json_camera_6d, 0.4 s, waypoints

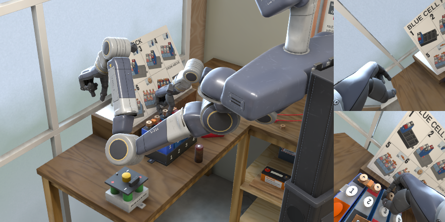R -10 5 1795, -2 86 51, -81 -31 50, 9, tips 17 28 124, 17 61 124, 6 44 74, -10 41 66, -21 40 59. L -232 -53 1540, -1 85 53, 78 34 -52, 14, tips 15 -26 125, 15 -67 125, 6 -44 74, -10 -40 66, -22 -39 59. Base. Camera 1085, 1 -85 -52
{"right": {"position": [-0.010, 0.005, 1.795], "rotation": [-0.587, 0.408, -0.700, -0.810, -0.314, 0.496], "gripper": 0.009, "thumb": [0.017, 0.028, 0.124], "index": [0.017, 0.061, 0.124], "middle": [0.006, 0.044, 0.074], "ring": [-0.010, 0.041, 0.066], "little": [-0.021, 0.040, 0.059]}, "left": {"position": [-0.232, -0.053, 1.540], "rotation": [0.621, -0.404, 0.671, 0.784, 0.336, -0.523], "gripper": 0.014, "thumb": [0.015, -0.026, 0.125], "index": [0.015, -0.067, 0.125], "middle": [0.006, -0.044, 0.074], "ring": [-0.010, -0.040, 0.066], "little": [-0.022, -0.039, 0.059]}, "base": [0.000, 0.000, 0.000]}

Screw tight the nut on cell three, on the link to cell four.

{"right": {"position": [-0.006, 0.000, 1.803], "rotation": [-0.599, 0.413, -0.686, -0.801, -0.321, 0.506], "gripper": 0.003, "thumb": [0.000, 0.034, 0.124], "index": [0.030, 0.059, 0.125], "middle": [0.006, 0.044, 0.073], "ring": [-0.010, 0.041, 0.065], "little": [-0.021, 0.040, 0.059]}, "left": {"position": [-0.231, -0.054, 1.542], "rotation": [0.621, -0.403, 0.672, 0.784, 0.335, -0.523], "gripper": 0.014, "thumb": [0.016, -0.026, 0.125], "index": [0.015, -0.067, 0.125], "middle": [0.006, -0.044, 0.074], "ring": [-0.010, -0.040, 0.066], "little": [-0.021, -0.039, 0.059]}, "base": [0.000, 0.000, -0.002]}
